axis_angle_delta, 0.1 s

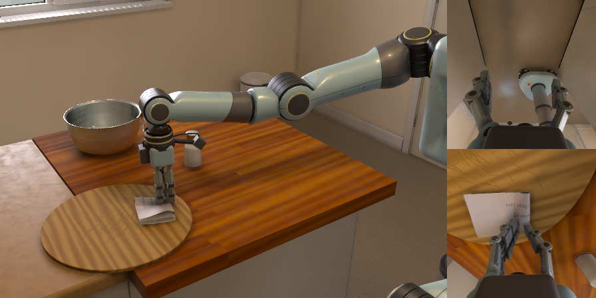R 658 -420 930, -1 1 -100, -29 -96 -1, 17. L 608 241 856, -10 0 -99, 0 -100 0, 104. Camera 1105 507 1565, -50 -75 -45, -83 55 0

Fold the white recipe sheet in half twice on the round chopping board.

right position: -0.1 -0.5 0.9; rotation: -0.96 0.28 0.02 1.3; gripper: 2.1
left position: 0.0 0.0 0.0; rotation: -0.15 -0.98 0.09 0.1
